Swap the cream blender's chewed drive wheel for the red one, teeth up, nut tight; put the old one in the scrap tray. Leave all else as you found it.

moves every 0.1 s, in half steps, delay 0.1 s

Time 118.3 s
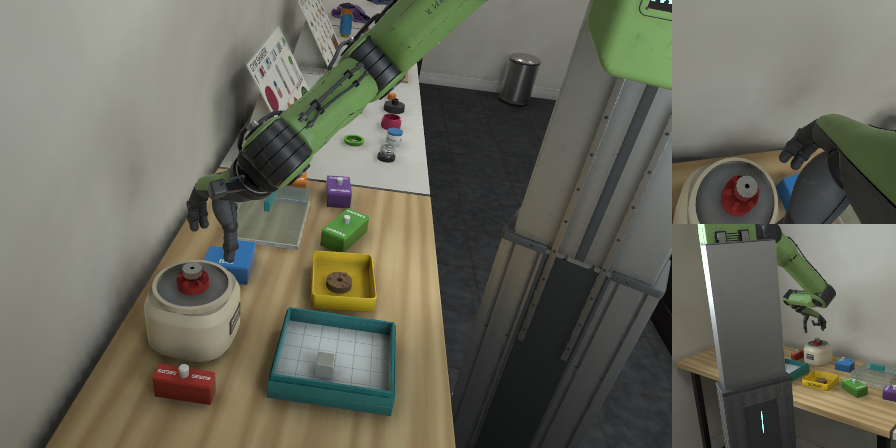C533 R466620421491600501433493574074t515502625i524591625m506591625r490541566e520563468

R560478502501462494500
R558482503501464492500
R553484503501468492500
R538490502501476494500
R518496498
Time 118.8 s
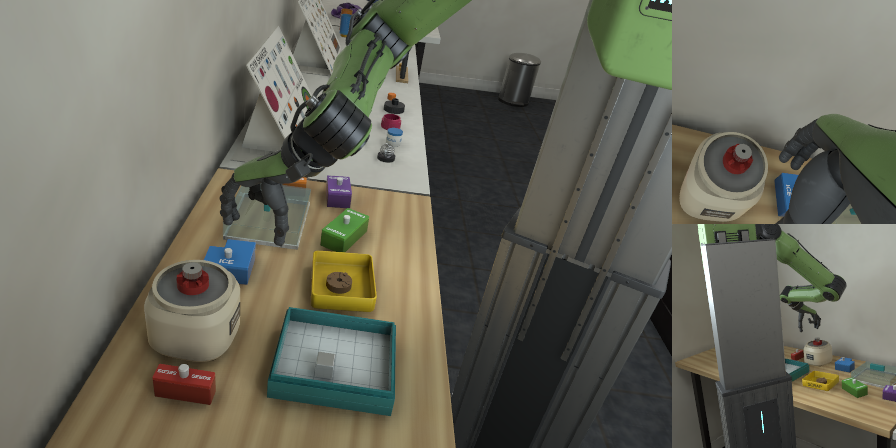C533 R481615423496600501412496548074t515502625i524591625m506591625r490541566e523555481

hold
hold
hold
hold
hold
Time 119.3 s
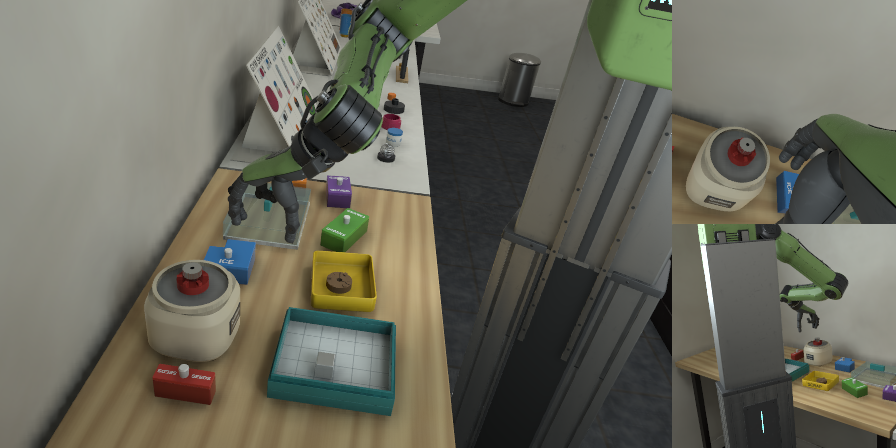C533 R483614422498600501410498543074t515502625i524591625m506591625r490541566e523553483

hold
R500500500
hold
hold
hold
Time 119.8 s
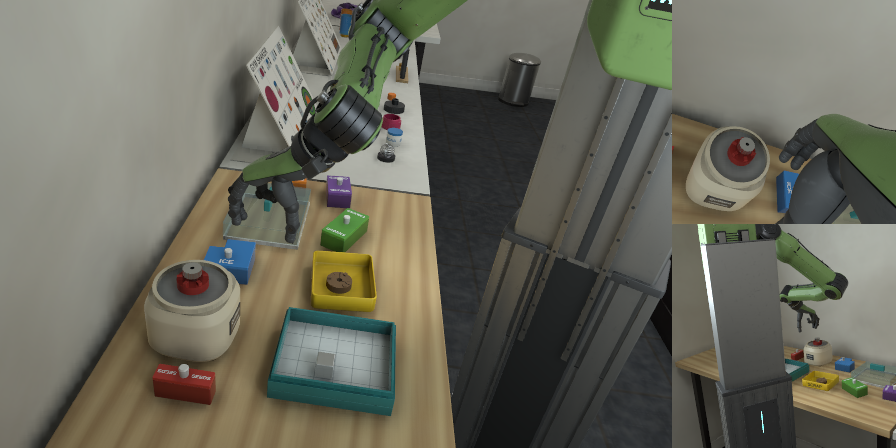C533 R483614422498600501410498543074t515502625i524591625m506591625r490541566e524553483

hold
hold
hold
hold
hold
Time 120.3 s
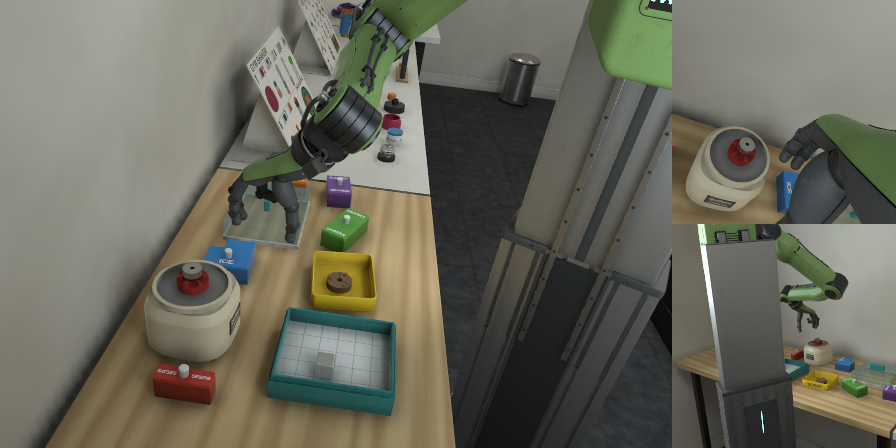C533 R483614422498600501410498543074t515502625i524591625m506591625r490541566e524553483

done
